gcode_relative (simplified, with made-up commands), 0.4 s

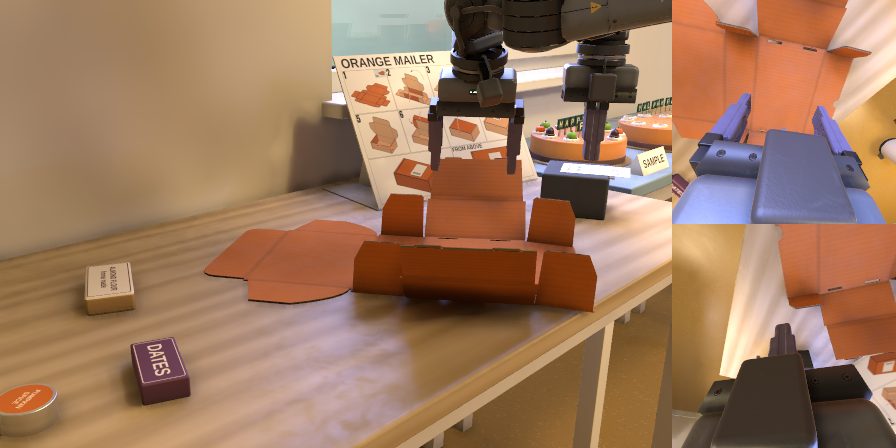R 175 -80 931, 0 0 -100, 100 -8 0, 0. L 349 21 934, -2 -26 -97, -100 8 0, 89. Base. Camera 404 945 1133, 14 -94 -30, -99 -14 0

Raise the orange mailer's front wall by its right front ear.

T1 G91 G1 X-0.2 Y1.2 Z-25.0 A0.0 B0.0 C0.0 S0.3
T2 G91 G1 X-1.0 Y0.0 Z-32.0
